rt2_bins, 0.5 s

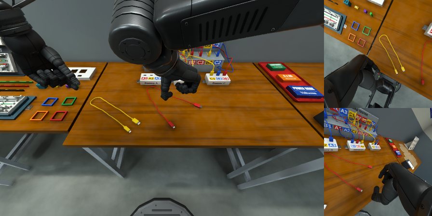R 465 -41 176, 0 -1 -100, 60 -80 1, 15, tips 17 26 106, 17 68 108, 7 43 74, -10 40 66, -22 39 60. L 474 252 210, -31 -64 -70, -31 -64 71, 11, tips 15 -28 124, 15 -65 125, 6 -44 74, -10 -40 66, -22 -39 59. Base. Head 0 36. Camera 199 2 426, 65 0 -76, 0 -100 0

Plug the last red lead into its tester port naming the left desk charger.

0 128 128 74 128 128 128 226 128 130 127 129 126 127 128 128 128 128 128 127 128 128 127 126 128 129 128 128 130 226 128 128 128 128 128 128 128 128 128 128 128 128 128 128 128 128 128 128 128 128
